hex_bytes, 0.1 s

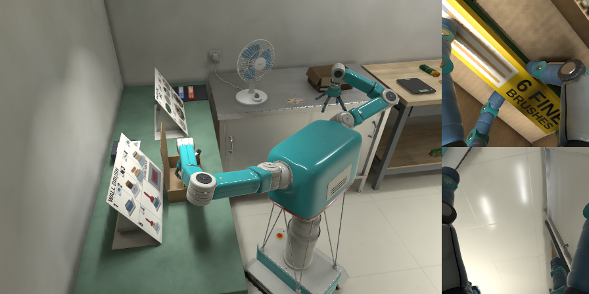R 606 909 1573, -1 100 2, 74 0 67, 126, tips 0 -73 123, 94 0 110, 0 72 123, -94 0 110. L -186 1009 1102, -8 98 16, 99 6 12, 35, tips 0 24 122, 75 0 122, 0 -24 123, -82 0 118. Base. Camera 1045, -1 60 80, 100 2 0

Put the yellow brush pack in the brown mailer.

8008008008008008000008008008008008008008008008008008008007FD7FF808800800800D5780083A8138008008008007B981A7F28007F3800800800
